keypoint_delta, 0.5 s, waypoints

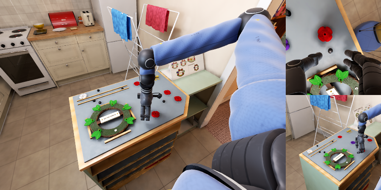R 17 608 499, -1 100 0, -8 -1 -100, 66, tips 0 -45 177, 15 44 178, -15 43 178. Base. Camera 683, 0 68 73, 100 0 0

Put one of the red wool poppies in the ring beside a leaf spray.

R566517531526499497481501507t500499499i500500500m500500501 B500500500
